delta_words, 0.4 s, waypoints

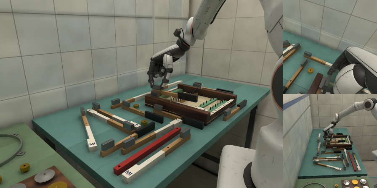R 70 247 888, -20 94 -28, -72 5 69, 20, tips 21 37 177, 21 94 178, 9 63 93, -14 59 83, -30 58 75. Base. Camera 350, 0 31 95, 100 1 0

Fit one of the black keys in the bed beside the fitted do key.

R down 10 tipaway 0 close 15t501506499i501494499m500500500r500500500l500500500
